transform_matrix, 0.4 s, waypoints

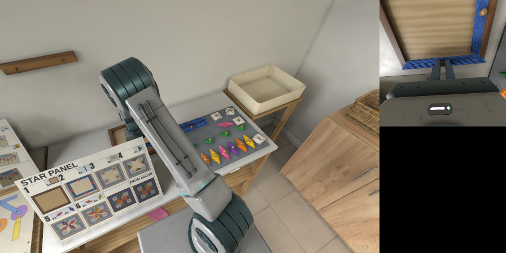R 568 122 70, 0 0 -100, 3 -100 0, 11. Base. Camera -5 118 797, 60 -28 -75, -43 -90 0
matrix: 1.000 0.026 0.001 0.568 0.026 -1.000 -0.002 0.122 0.001 0.002 -1.000 0.070; gripper: 0.011
base: 0.000 0.000 0.000

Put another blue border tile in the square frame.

matrix: 1.000 0.026 0.003 0.567 0.026 -1.000 0.004 0.129 0.004 -0.004 -1.000 0.060; gripper: 0.000
